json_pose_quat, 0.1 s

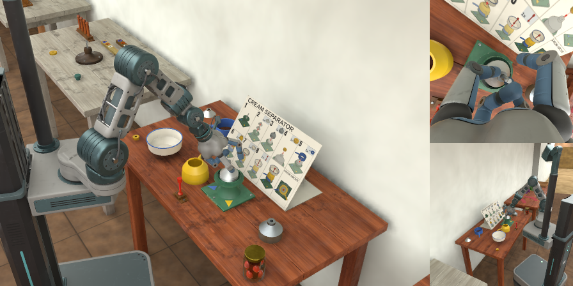R 550 3 129, 50 2 -87, 15 -99 7, 17, tips 0 -15 155, 52 0 157, 0 22 161, 23 0 98. Base. Camera 197 -1358 1216, 18 80 -58, 98 -22 0
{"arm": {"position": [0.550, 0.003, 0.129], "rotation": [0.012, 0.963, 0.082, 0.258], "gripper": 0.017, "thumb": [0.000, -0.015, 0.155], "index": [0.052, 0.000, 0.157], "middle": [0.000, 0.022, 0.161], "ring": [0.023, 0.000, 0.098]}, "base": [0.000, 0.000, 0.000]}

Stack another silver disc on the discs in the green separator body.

{"arm": {"gripper": 0.035, "thumb": [0.000, -0.025, 0.153], "middle": [0.000, 0.030, 0.160], "ring": [0.023, 0.000, 0.099]}}
